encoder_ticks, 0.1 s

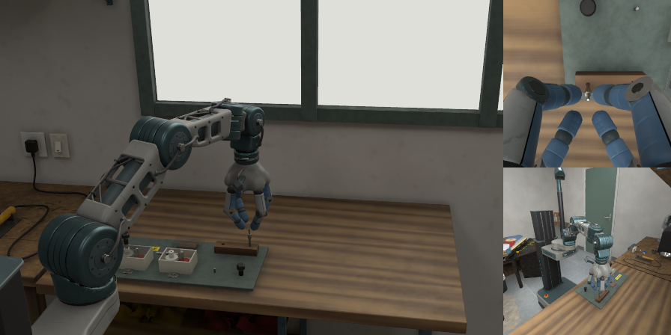R joints 1 23 53 51 1 76 -69, 696 -219 106, 0 0 -100, 73 68 -1, 24, tips 0 -22 158, 22 0 158, 0 22 158, -22 0 158. Torso joints 522. Camera -746 -505 853, 91 17 -38, 17 -98 -3
2062,2310,2652,2630,2062,2912,1268,24,0,-22,158,22,0,158,0,22,158,-22,0,158,522

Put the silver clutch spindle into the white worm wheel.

2059,2314,2660,2640,2061,2892,1269,17,0,-17,158,17,0,158,0,17,158,-17,0,158,522
